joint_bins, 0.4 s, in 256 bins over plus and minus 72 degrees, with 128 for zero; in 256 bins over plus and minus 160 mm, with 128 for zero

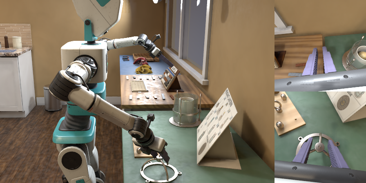R joints 62 99 -96 110 -47 31 -76, 378 -381 73, 43 51 -74, 77 -64 0, 48. L joints 96 83 -84 115 -115 61 41, 562 421 321, 76 6 -65, 7 -100 -1, 16. Torso joints 398. Base. Camera 182 -1510 682, 8 96 -27, 100 -8 1

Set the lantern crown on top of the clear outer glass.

128 128 128 128 127 128 130 39 128 128 128 128 128 128 128 31 128 128 128 128
